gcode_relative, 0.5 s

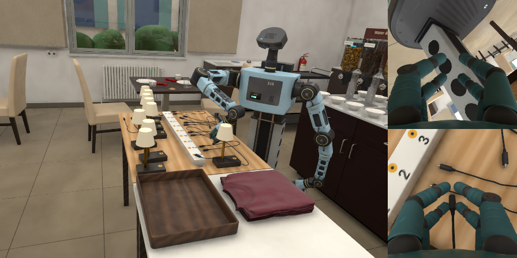R 390 -151 875, -13 -53 -84, -97 22 0, 4, tips 19 -10 131, 19 10 131, -19 12 132, -19 -12 131. L -26 223 477, -10 -77 -63, 66 -53 53, 17, tips 19 17 131, 19 -17 131, -19 -16 131, -19 17 131. Base. Camera 1684 435 1465, -82 -46 -36, -51 86 7

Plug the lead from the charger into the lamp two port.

T1 G91 G1 X-7.2 Y22.8 Z8.9 A9.4 B-2.9 C-18.2 S3.5
T1 M100 (middle) 0.0 -1.9 -0.9
T1 M100 (ring) 0.0 2.3 -0.2
T2 G91 G1 X0.0 Y0.0 Z0.0 A0.0 B0.0 C0.0 S17.6
